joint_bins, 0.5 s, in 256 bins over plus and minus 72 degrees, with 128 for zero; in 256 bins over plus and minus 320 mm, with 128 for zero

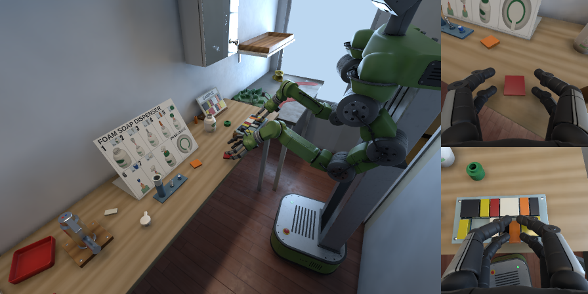R joints -11 -49 75 94 23 -108 143, 475 -171 66, 55 -9 -83, -18 -98 -1, 7, tips 18 -12 147, 18 11 147, -18 16 148, -18 -16 148. L joints -15 -48 66 90 -8 -70 142, 535 184 48, 79 21 -58, 26 -97 0, 66, tips 18 41 147, 18 -41 146, -18 -41 147, -18 41 147. Torso joints 659. Base. Camera 253 918 712, 32 -70 -63, -91 -40 -2

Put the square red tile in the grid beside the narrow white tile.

127 128 125 130 123 132 127 14 128 128 128 128 128 128 128 126 127 128 130 127 128 129 127 126 127 130 128 118 128 126 128 128 130 128 128 131 128 128 126 128 128 128 128 128
